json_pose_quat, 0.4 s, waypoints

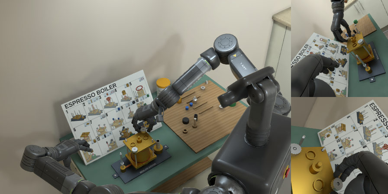R 505 -112 155, 3 1 -100, 93 37 3, 26, tips 14 26 124, 24 67 125, 6 67 125, -10 40 62, -22 39 55. L 596 194 209, -4 -28 -96, 10 95 -28, 96, tips 15 12 123, 21 -106 124, 4 -106 125, -13 -107 122, -28 -104 102. Base. Camera -147 727 1281, 45 -60 -66, -83 -56 -6
{"right": {"position": [0.505, -0.112, 0.155], "rotation": [0.011, 0.560, 0.828, 0.012], "gripper": 0.026, "thumb": [0.014, 0.026, 0.124], "index": [0.024, 0.067, 0.125], "middle": [0.006, 0.067, 0.125], "ring": [-0.010, 0.040, 0.062], "little": [-0.022, 0.039, 0.055]}, "left": {"position": [0.596, 0.194, 0.209], "rotation": [0.011, -0.051, -0.988, 0.142], "gripper": 0.096, "thumb": [0.015, 0.012, 0.123], "index": [0.021, -0.106, 0.124], "middle": [0.004, -0.106, 0.125], "ring": [-0.013, -0.107, 0.122], "little": [-0.028, -0.104, 0.102]}, "base": [0.000, 0.000, 0.000]}

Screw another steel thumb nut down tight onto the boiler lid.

{"right": {"position": [0.508, -0.112, 0.155], "rotation": [0.004, 0.353, 0.935, 0.015], "thumb": [0.015, 0.027, 0.124], "middle": [0.006, 0.068, 0.125], "ring": [-0.010, 0.040, 0.065], "little": [-0.022, 0.039, 0.058]}, "left": {"position": [0.596, 0.194, 0.208], "rotation": [0.012, -0.051, -0.988, 0.143]}}
